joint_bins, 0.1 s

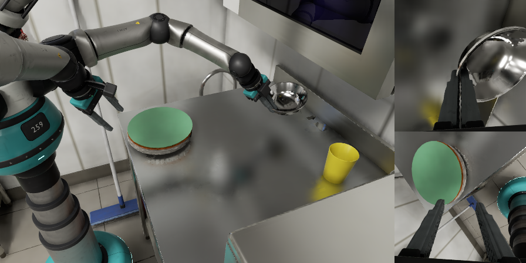R joints 130 8 -100 133 97 -39 -49, 182 148 205, 5 48 -88, -4 -88 -48, 50. L joints 102 62 -121 70 67 -50 -7, 545 524 101, 47 41 -79, 34 74 58, 2. Torso joints 253. Camera 639 -343 660, -31 72 -62, 92 40 0

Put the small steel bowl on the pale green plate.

128 128 128 128 128 128 128 158 130 130 128 134 123 122 137 1 128
